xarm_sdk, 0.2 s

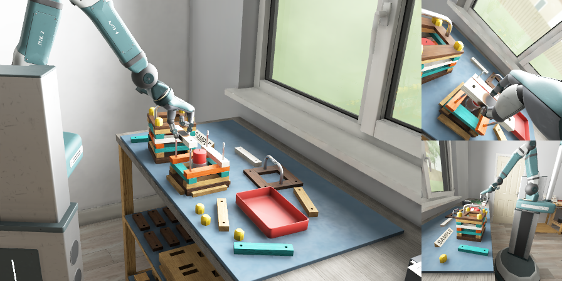R 269 -381 194, 1 -5 -100, 47 -88 5, 12, tips 15 27 124, 15 65 125, 7 44 63. Base. Camera -1038 -483 714, 92 1 -38, 2 -100 3
arm.set_servo_cartesian([269.1, -381.3, 193.8, 177.1, 1.1, 28.2])
arm.set_gripper_position(109)
arm.move_thumb(15.2, 27.2, 124.2)
arm.move_index(15.3, 64.7, 125.2)
arm.move_middle(6.8, 44.4, 63.1)
base.move(0.0, 0.0, 0.0)

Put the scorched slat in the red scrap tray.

arm.set_servo_cartesian([266.7, -392.4, 210.8, 177.1, 1.1, 27.2])
arm.set_gripper_position(0)
arm.move_thumb(17.0, 43.1, 119.7)
arm.move_index(17.4, 50.8, 120.9)
arm.move_middle(6.8, 44.5, 63.1)
